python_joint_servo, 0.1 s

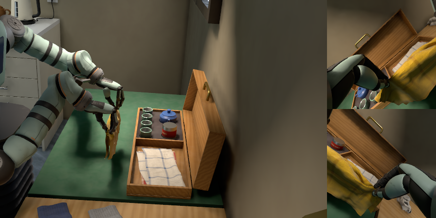R joints 42 35 -30 126 53 -112 91, 507 -124 960, 24 11 -96, 97 0 24, 0, tips 13 28 106, 18 41 105, 3 41 107. L joints 56 34 -47 120 54 -115 109, 507 51 961, 24 -11 -96, -97 0 -25, 0, tips 10 -30 105, 15 -41 105, 4 -40 105. Torso joints 238. Base. Camera 630 -1145 1483, 3 92 -40, 100 0 8
right.servo_j([0.729, 0.618, -0.520, 2.192, 0.922, -1.947, 1.590])
right.gripper.move(0.000)
right.move_thumb(0.013, 0.028, 0.106)
right.move_index(0.018, 0.041, 0.105)
right.move_middle(0.003, 0.041, 0.107)
left.servo_j([0.978, 0.587, -0.816, 2.100, 0.946, -2.009, 1.903])
left.gripper.move(0.000)
left.move_thumb(0.010, -0.030, 0.105)
left.move_index(0.015, -0.041, 0.105)
left.move_middle(0.004, -0.040, 0.105)
torso.move(0.238)
base.move(0.000, 0.000, 0.000)

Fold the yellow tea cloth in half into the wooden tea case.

right.servo_j([0.706, 0.610, -0.531, 2.274, 1.005, -2.080, 1.690])
right.move_thumb(0.014, 0.047, 0.099)
right.move_index(0.017, 0.033, 0.102)
right.move_middle(0.004, 0.033, 0.103)
left.servo_j([0.939, 0.578, -0.801, 2.187, 1.048, -2.155, 1.986])
left.move_thumb(0.014, -0.048, 0.098)
left.move_index(0.016, -0.030, 0.100)
left.move_middle(0.004, -0.035, 0.102)
